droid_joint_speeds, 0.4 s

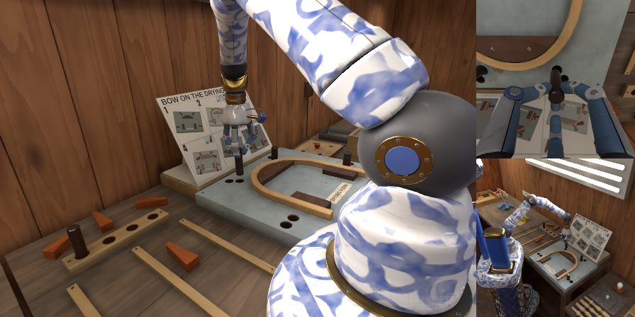R joints 54 44 -36 87 29 57 -108, 172 -514 140, 0 -1 -100, 98 18 0, 18, tips 0 -15 145, 15 9 146, -16 9 145. Torso joints 576. Base. Camera 283 223 414, -13 -92 -37, -98 17 -6

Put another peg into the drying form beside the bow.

[0.04, 0.02, 0.04, 0.03, 0.04, -0.04, -0.04, 0.83, 0.000, 0.000, 0.000, 0.000, 0.000, 0.000, 0.000, 0.000, 0.000, 0.000, 0.000, 0.000, 0.000]
